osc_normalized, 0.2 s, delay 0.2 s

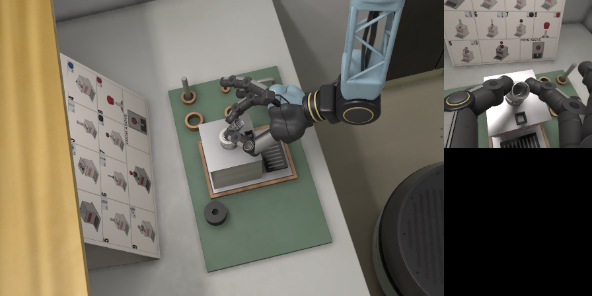R 754 8 206, 85 -1 -52, 2 -100 4, 15, tips 0 -19 174, 30 94 176, 0 19 176, -30 95 176. Camera 670 555 1307, 9 -41 -91, -100 -6 -7

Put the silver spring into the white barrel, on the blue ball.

[-0.002, 0.001, 0.000, 0.000, 0.000, 0.000, 1.00, 0.000, 0.000, 0.000, 0.000, 0.000, 0.000, 0.000, 0.000, 0.000, 0.000, 0.000, 0.000]
